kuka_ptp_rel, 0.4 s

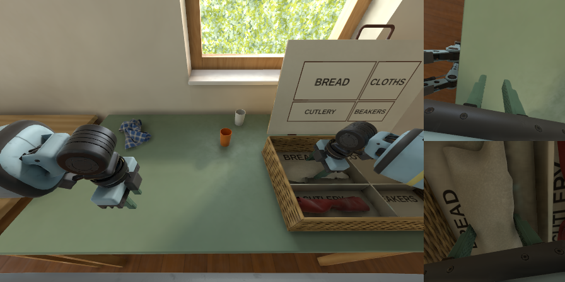R joints 95 66 -81 96 77 -74 -60, 523 -417 43, 14 1 -99, -99 -1 -14, 66. L joints 110 57 -87 135 87 -91 -12, 360 222 129, 0 0 -100, 100 1 0, 30. Torso joints 419. Base. Head 0 45. Camera 189 0 529, 71 0 -70, 0 -100 0

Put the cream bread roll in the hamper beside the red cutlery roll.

R: PTP_REL {A1 -0.66, A2 0.45, A3 -0.16, A4 0.49, A5 -0.32, A6 0.72, A7 0.18}
R: GRIP(64.5)
